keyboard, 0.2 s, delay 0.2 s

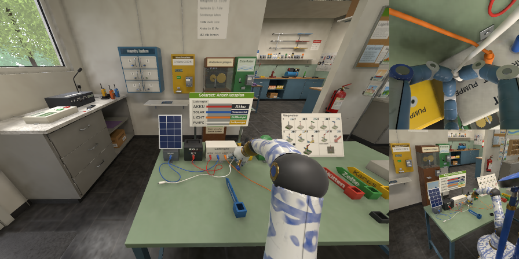R 247 525 652, -16 78 61, -54 -58 61, 7, tips 0 -11 130, 12 9 133, -9 -2 130. Base. Camera 1328, 0 44 90, 100 0 0

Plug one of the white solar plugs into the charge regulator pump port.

> w2 x7 middle -1 1 0
